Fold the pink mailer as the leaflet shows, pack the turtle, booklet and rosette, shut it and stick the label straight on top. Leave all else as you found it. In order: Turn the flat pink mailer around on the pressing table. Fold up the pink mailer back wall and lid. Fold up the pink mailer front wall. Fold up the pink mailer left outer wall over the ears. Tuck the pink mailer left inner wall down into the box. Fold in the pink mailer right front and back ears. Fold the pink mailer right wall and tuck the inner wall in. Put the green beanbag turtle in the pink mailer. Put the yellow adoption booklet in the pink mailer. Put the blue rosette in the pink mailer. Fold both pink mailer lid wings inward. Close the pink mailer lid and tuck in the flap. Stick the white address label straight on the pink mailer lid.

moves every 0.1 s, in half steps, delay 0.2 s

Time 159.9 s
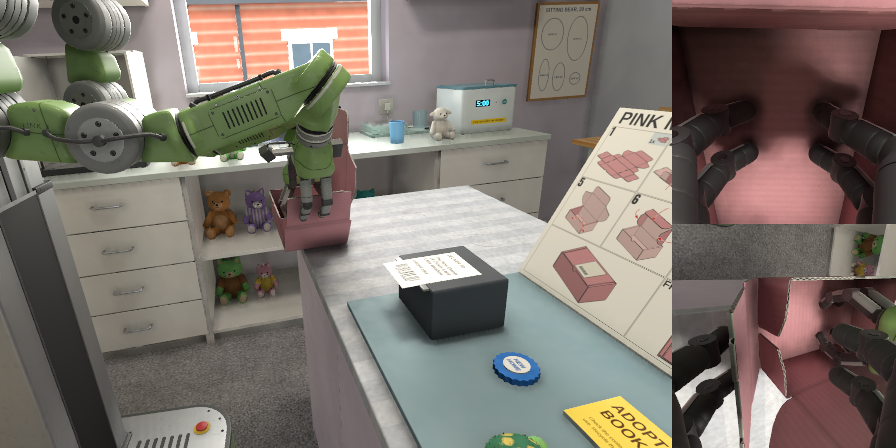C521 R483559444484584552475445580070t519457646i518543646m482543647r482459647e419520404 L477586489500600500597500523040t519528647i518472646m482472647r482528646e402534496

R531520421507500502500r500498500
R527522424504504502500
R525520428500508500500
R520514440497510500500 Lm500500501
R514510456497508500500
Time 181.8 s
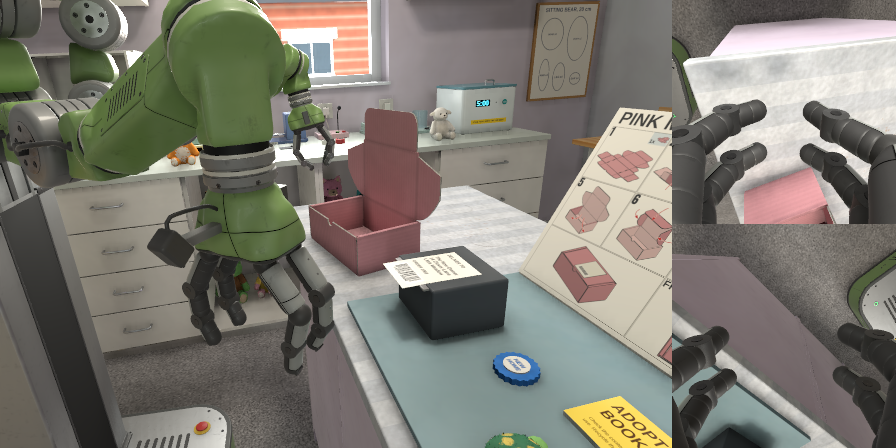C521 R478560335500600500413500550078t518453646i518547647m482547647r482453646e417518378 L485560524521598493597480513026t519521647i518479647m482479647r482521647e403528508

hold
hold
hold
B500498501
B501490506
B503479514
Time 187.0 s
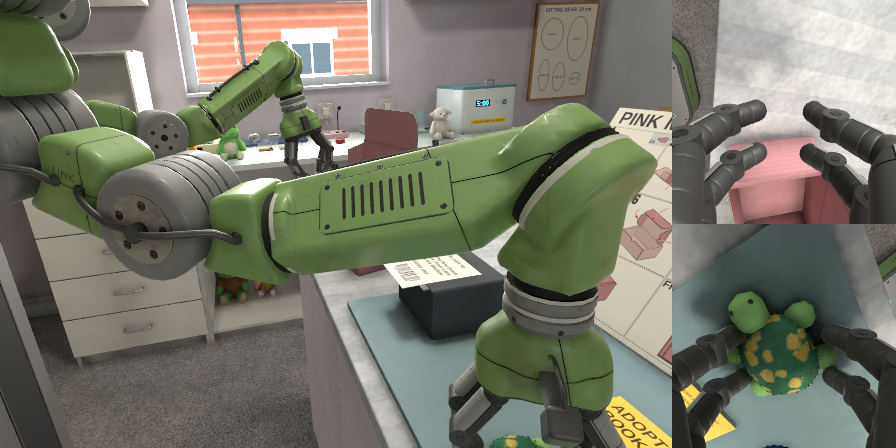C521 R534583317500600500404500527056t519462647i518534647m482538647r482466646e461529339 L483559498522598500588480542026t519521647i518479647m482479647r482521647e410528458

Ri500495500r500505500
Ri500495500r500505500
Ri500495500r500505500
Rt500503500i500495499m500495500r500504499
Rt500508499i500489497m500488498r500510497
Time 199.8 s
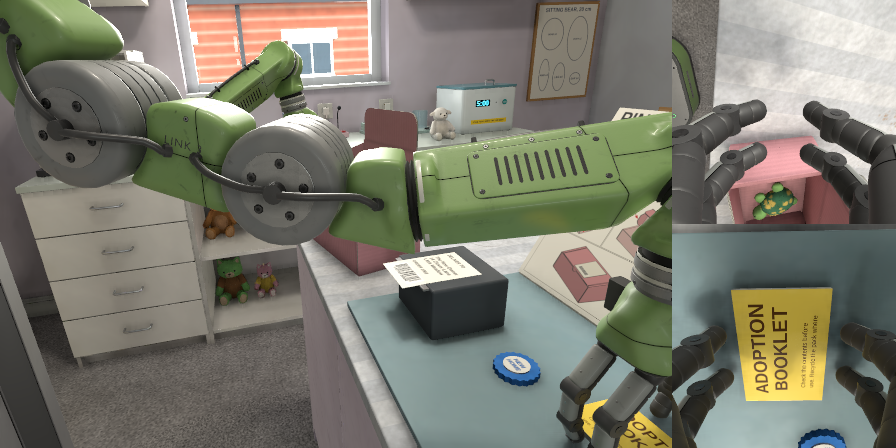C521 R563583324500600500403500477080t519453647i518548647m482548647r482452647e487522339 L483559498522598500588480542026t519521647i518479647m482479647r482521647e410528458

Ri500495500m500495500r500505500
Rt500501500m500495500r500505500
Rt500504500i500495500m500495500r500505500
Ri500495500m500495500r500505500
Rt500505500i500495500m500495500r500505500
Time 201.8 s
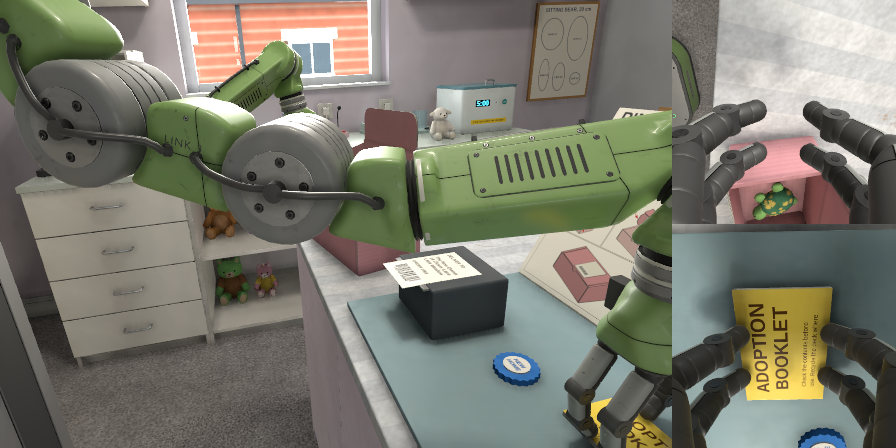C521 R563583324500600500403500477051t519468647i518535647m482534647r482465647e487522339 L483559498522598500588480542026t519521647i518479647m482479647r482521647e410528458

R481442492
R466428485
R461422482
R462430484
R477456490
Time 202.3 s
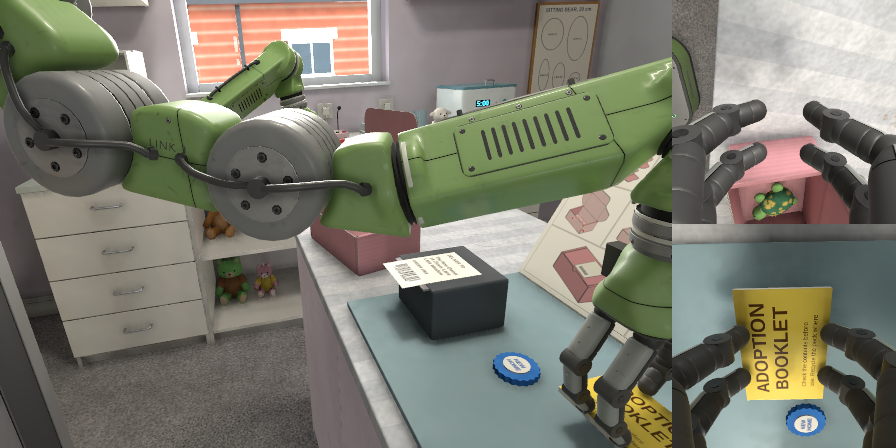C521 R558570322501600500403501477051t519468647i518535647m482534647r482465647e483520338 L483559498522598500588480542026t519521647i518479647m482479647r482521647e410528458

R489482496
hold
hold
R493490518500506500500
R486480538500514500500
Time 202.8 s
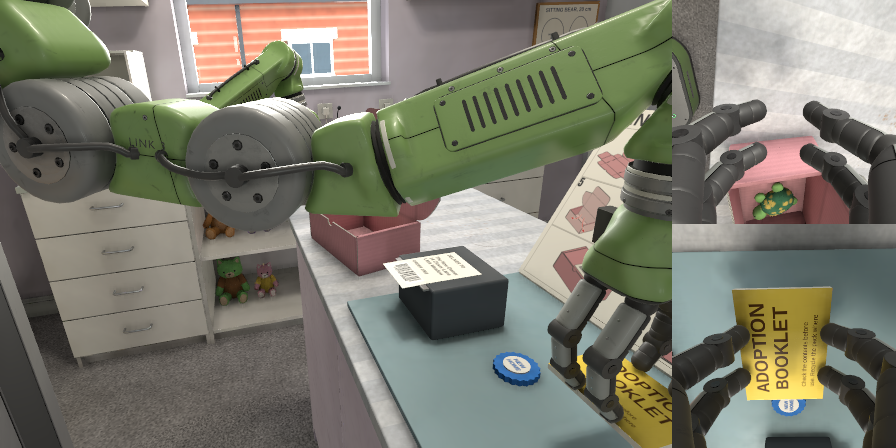C521 R555565320500600500403500477051t519468647i518534647m482534647r482465647e482518337 L483559498522598500588480542026t519521647i518479647m482479647r482521647e410528458

R480468566500522503500
R474462585501530504500
R470460599502536503500
R467466605502540503500
R462476615502544503500
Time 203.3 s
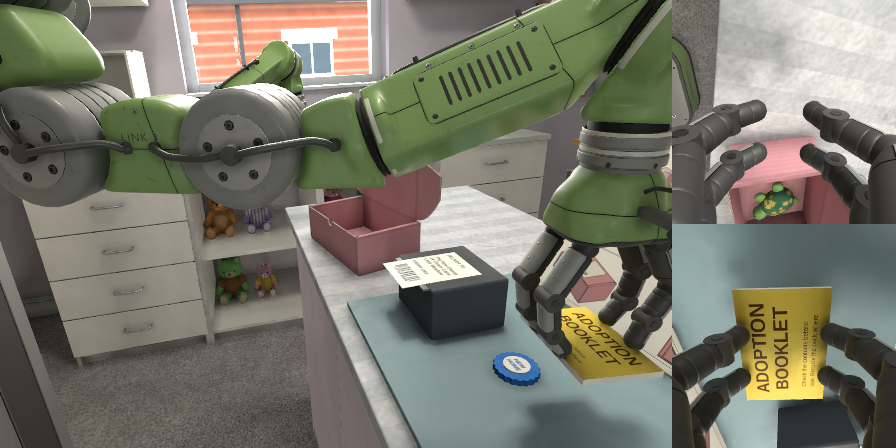C521 R551558337499600501400499498051t519468647i518534647m482534647r482465647e477514345 L483559498522598500588480542026t519521647i518479647m482479647r482521647e410528458

R455486622502550506500
R450492626504556505500
R450492629504558505500
R450494629504558505500e473490541
R450498629505556506500e480500540
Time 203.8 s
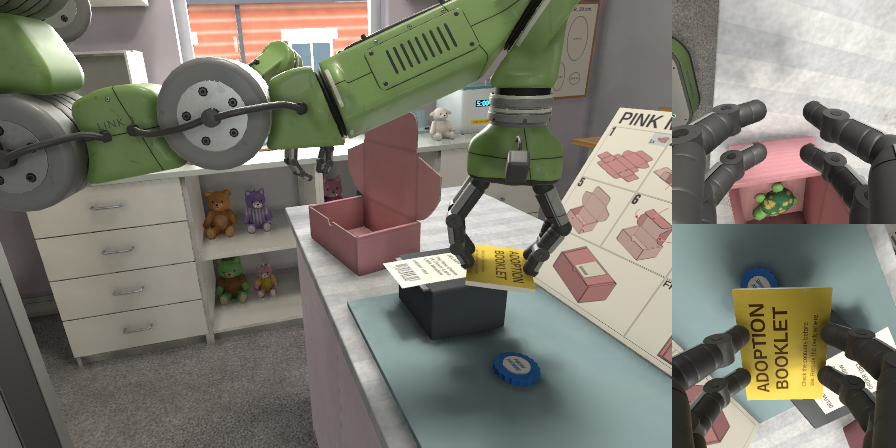C521 R541554368497600503409496541051t519468647i518534647m482534647r482465647e468509356 L483559498522598500588480542026t519521647i518479647m482479647r482521647e410528458

R450502629505554506500e483506541
R453506629504554505500e487510543 Le501498502
R453508629504554505500e490506543
R451508628504550505500e491498544
R451508623504538505500e491494544
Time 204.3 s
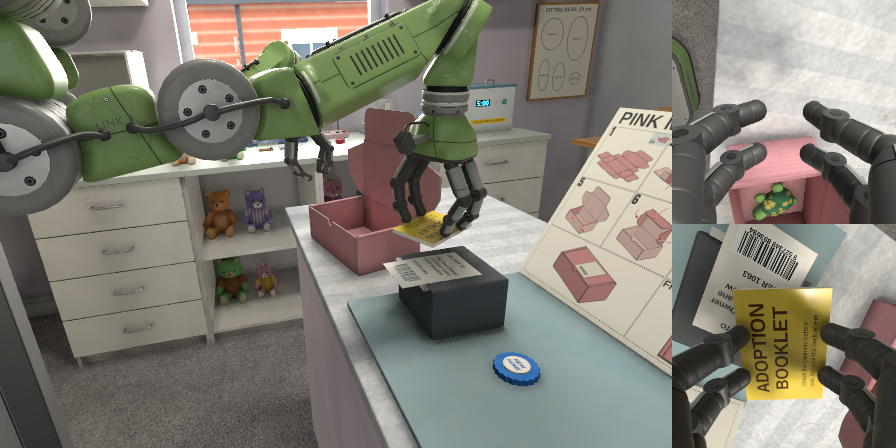C521 R529555401496600507439492579051t519468647i518534647m482534647r482465647e463510366 L483559498522598500588480542026t519521647i518479647m482479647r482521647e410528458

R451510618502526503500e494496545
R451512610e492500546
R450510606502504499500e494500548
R449510604e495498549
R449510604e497498552 Le501498502
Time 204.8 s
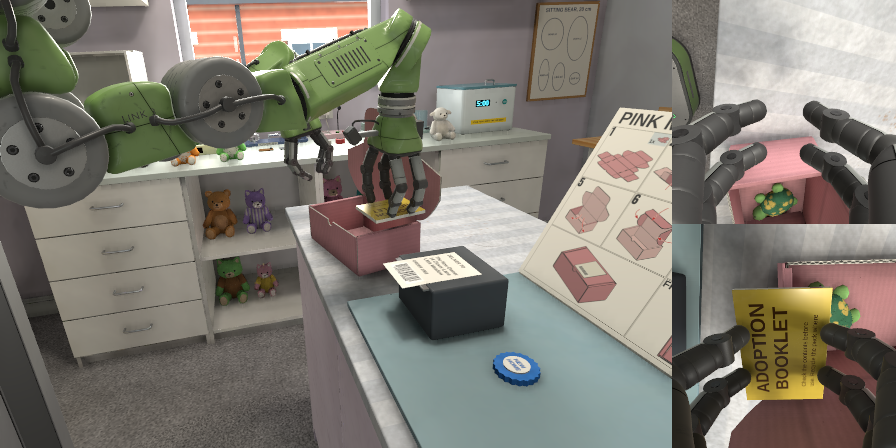C521 R518558431495600508457491590051t519468647i518534647m482534647r482465647e461509378 L483560498522598500588480542026t519521647i518479647m482479647r482521647e410527458

R450510603
R451514598503500500500
R461526578
R473542553
R485558529
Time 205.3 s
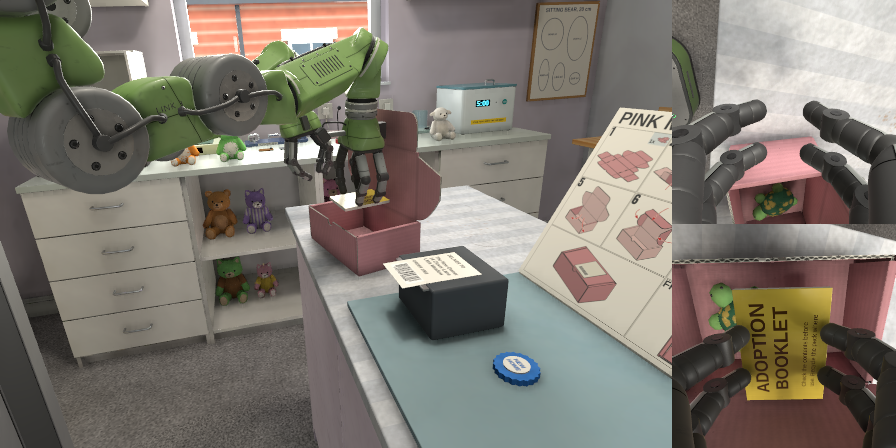C521 R507561455495600508457490590051t519468647i518534647m482534647r482465647e460508389 L483560498522598500588480542026t519521647i518479647m482479647r482521647e410527458

R493570510
R498572501
R499566498
R499550498
R498536497
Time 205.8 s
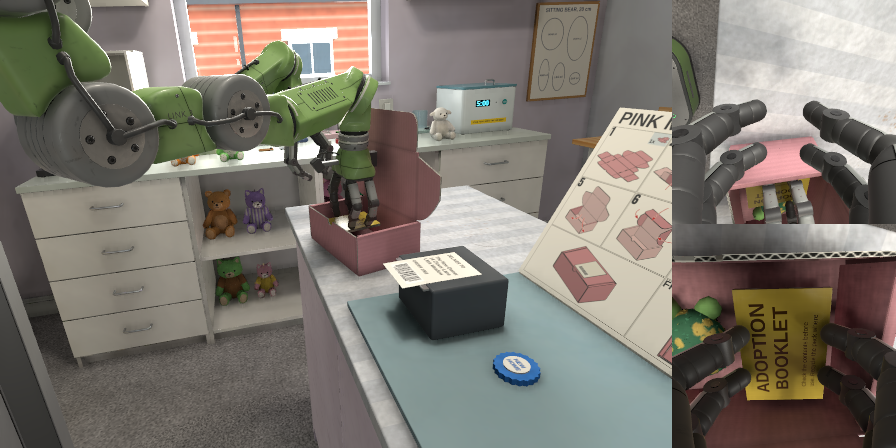C521 R504579461495599509457490590051t519468647i518534647m482534647r482465647e460515394 L483559498522598500588480542026t519521647i518479647m482479647r482521647e410527458

R499518498
R499512496
R500502497
hold
hold
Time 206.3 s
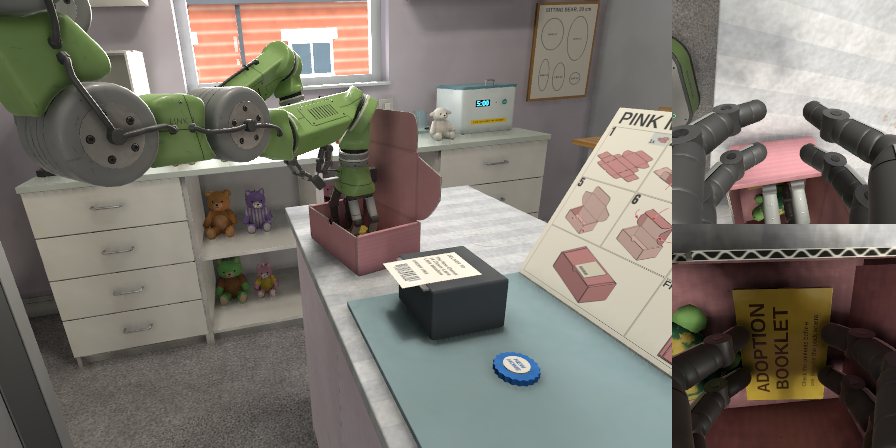C521 R504584461495599509457490590051t519468647i518535647m482535647r482465647e460517394 L483560498522598500588480542026t519521647i518479647m482479647r482521647e410527458

hold
hold
R499498496
R500498493
hold
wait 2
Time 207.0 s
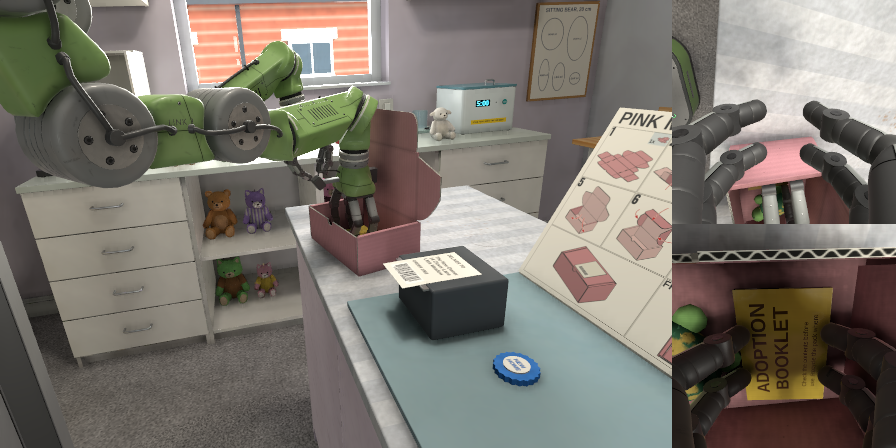C521 R504584461495599509457490590051t519468647i518535647m482535647r482465647e460517394 L483560498522598500588480542026t519521647i518479647m482479647r482521647e410527458

Rt500511497i500482496m500482496r500517496
Rt500504499i500491498m500491498r500508499
Rt500495500i500501499m500501499r500499500
Rt500492500i500505500m500505500r500495500
Rt500492500i500506500m500506500r500495500
hold
Rt500499500i500502500m500502500r500498500
R499500498
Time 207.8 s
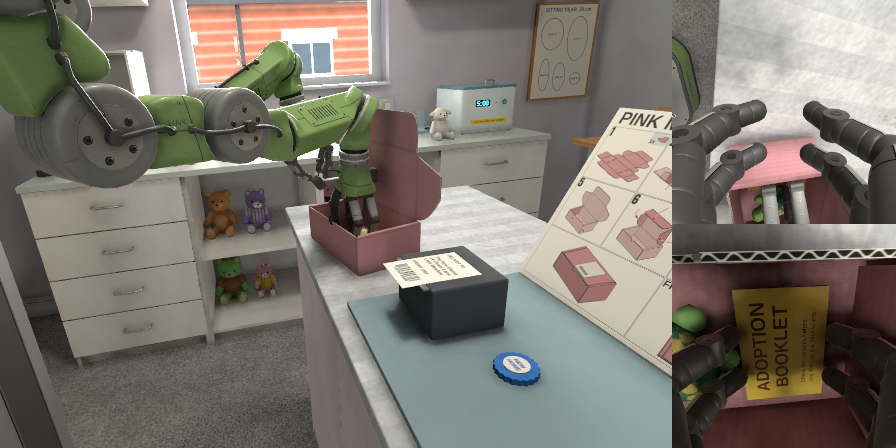C521 R504584461495599509457490590062t519461647i518539647m482539647r482462647e460517394 L483559498522598500588480542026t519521647i518479647m482479647r482521647e410527458

R499492498
R499480498
R499456496
R500434493
R503420490
R503416490
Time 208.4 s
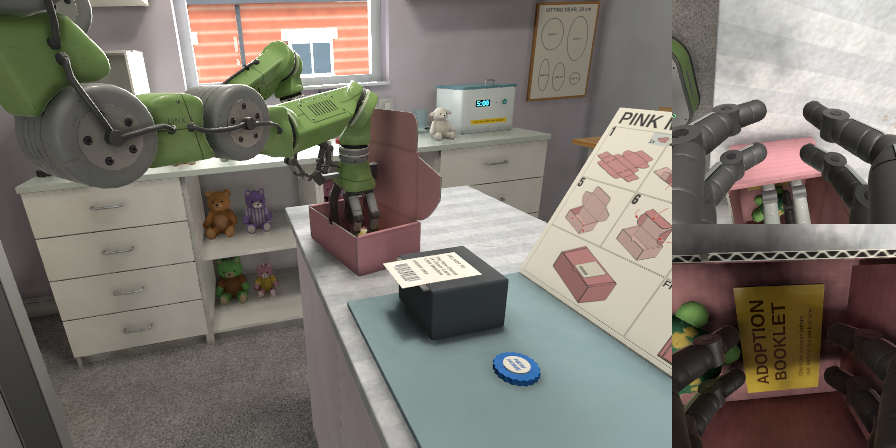C521 R504579461495599509457490590063t519460647i518540647m482540647r482461647e459514393 L483560498522598500588480542026t519521647i518479647m482479647r482521647e410527458

R501432492
R501460494
R500486497
R500494497
hold
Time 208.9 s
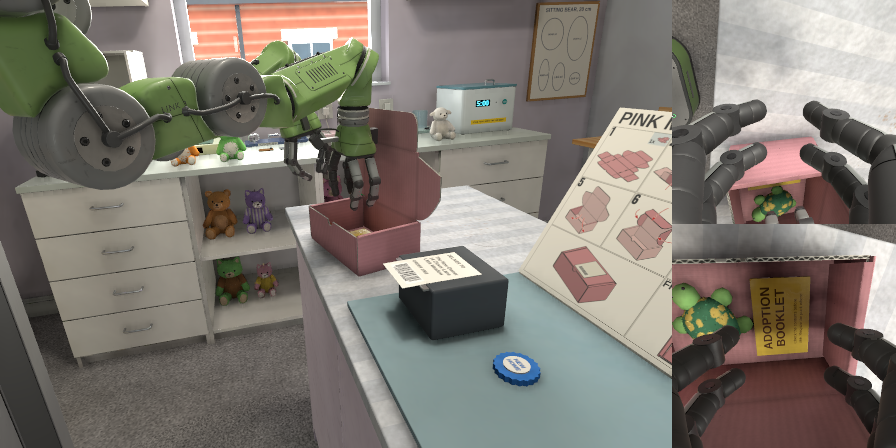C521 R505563459495599509457489590063t519460647i518540647m482540647r482461647e460508393 L483559498522598500588480542026t519521647i518479647m482479647r482521647e410527458

hold
hold
R509496476t500499500i500501500m500501500r500499500
R521494449500498500500
R537490414500496500500
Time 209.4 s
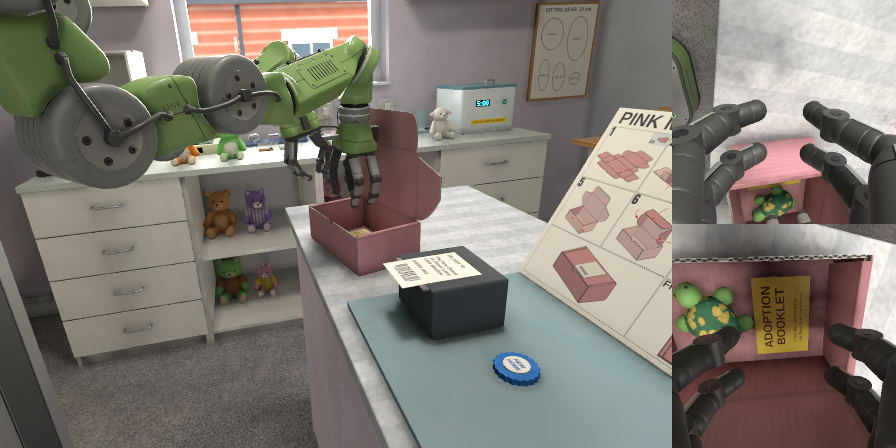C521 R505563458495599509457490589064t519460647i518540647m482540647r482460647e460508392 L483560498522598500588480542026t519521647i518479647m482479647r482521647e410527458

R548486388500494500500e505516444 Le503498500
R553484374500494500500
R556484372499494498500
R554486373497492500500
R554488373497488500500
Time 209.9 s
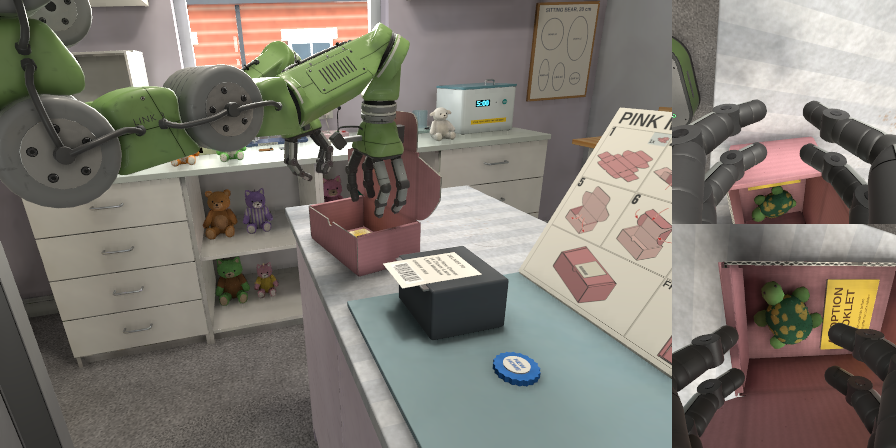C521 R515560434495599510453489588065t519460647i518540647m482540647r482460647e460511381 L483559498522598500589480542026t519521647i518479647m482479647r482521647e410527458

R555490370498474497500
R554490366498460497500
R554492363496450495500
R553494362496446495500
R551496363495438494500
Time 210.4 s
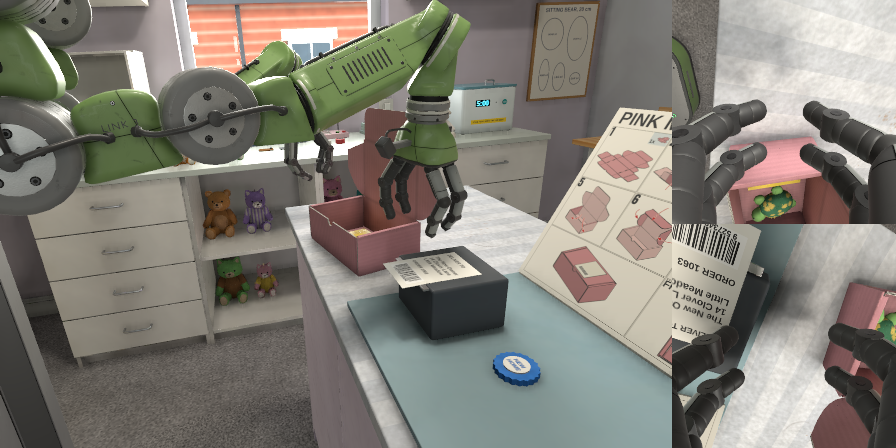C521 R531557398495600508431491572065t519460647i518540647m482540647r482460647e464512365 L483559498522598500588480542026t519521647i518479647m482479647r482521647e410527458

R551498366495432494500e531502461
R551502366495428494500
R548508368495426494500
R537528386497428492500
R523544412497434492500
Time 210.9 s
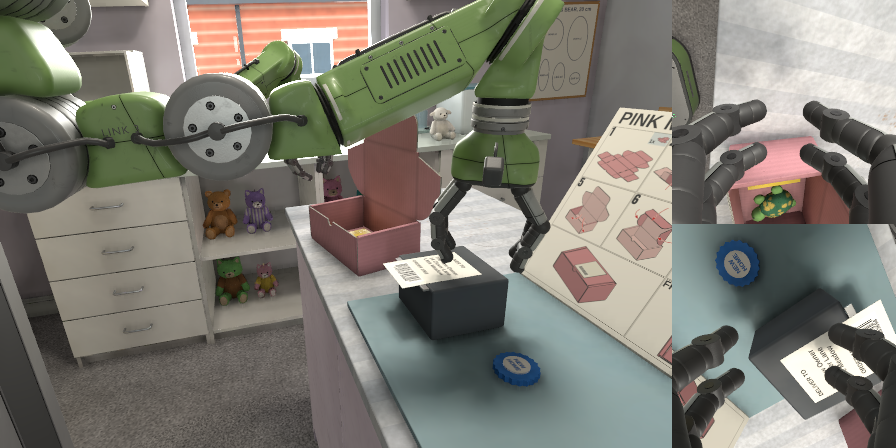C521 R543558363497600503402496521065t519459647i518540647m482540647r482460647e471514354 L483559498522598500588480542026t519521647i518479647m482479647r482521647e410527458

R509554446495448494500
R501548472496464495500
R497530492498482497500
R497510500
hold
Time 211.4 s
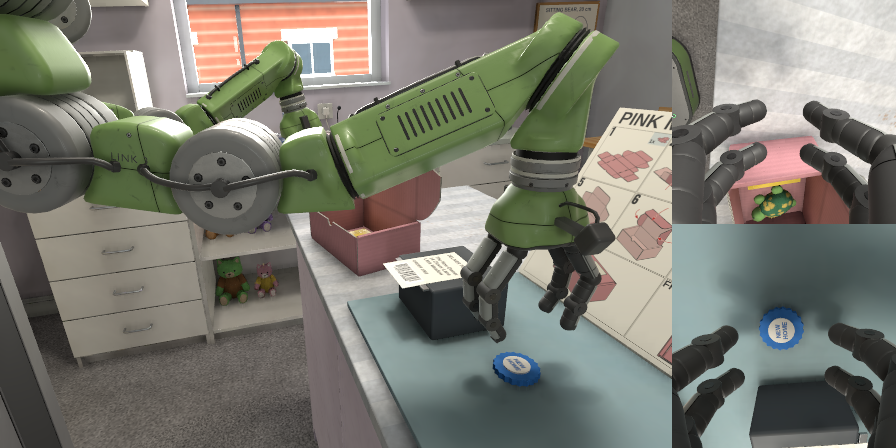C521 R547569349500600500402500481065t519459647i518540647m482540647r482460647e472525350 L483559498522598500588480542026t519521647i518479647m482479647r482521647e410527458

hold
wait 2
R497498502
hold
hold
R498498501
